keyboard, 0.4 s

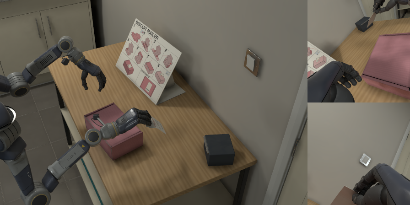R -33 1071 1147, 77 50 39, 47 -86 18, 0, tips 15 41 124, 21 52 126, 4 52 123, -12 46 121, -28 49 110. L -287 1104 1393, 0 99 -17, -99 2 14, 50, tips 15 -14 124, 21 -80 125, 4 -79 126, -13 -80 121, -28 -82 109. Base. Camera 2092, 0 65 76, 100 0 0

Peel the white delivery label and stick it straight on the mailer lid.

R> a69 r2 w23 i1 q5 L> d29 f5 s12 e6 j1
